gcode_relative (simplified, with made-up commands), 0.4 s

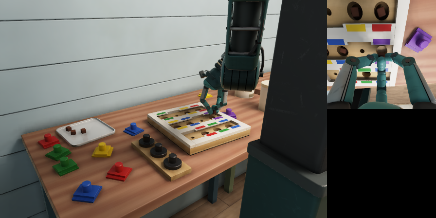R 387 -202 58, 1 0 -100, -46 -89 -1, 11, tips 0 -16 151, 14 8 152, 9 -5 135. Base. Camera -286 366 411, 82 -43 -37, -46 -89 0

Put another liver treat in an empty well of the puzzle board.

G91 G1 X1.1 Y0.8 Z-10.7 A-0.1 B0.5 C0.5 S0.0
